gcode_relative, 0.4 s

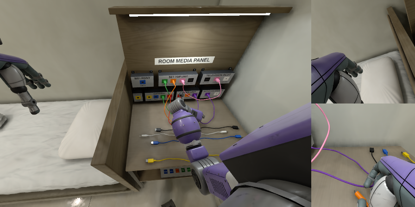R 386 -445 837, 31 -39 -87, -74 -67 4, 14, tips 17 27 106, 17 68 108, 6 44 74, -10 40 66. L 469 153 1187, 0 0 -100, -100 0 0, 96, tips 15 12 123, 21 -106 124, 4 -106 125, -13 -107 122. Base. Head -27 46. Camera 131 -36 1376, 62 -31 -72, -45 -89 0

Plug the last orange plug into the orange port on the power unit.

T1 G91 G1 X-0.3 Y3.3 Z-2.8 A-0.7 B-0.3 C-4.4 S13.8
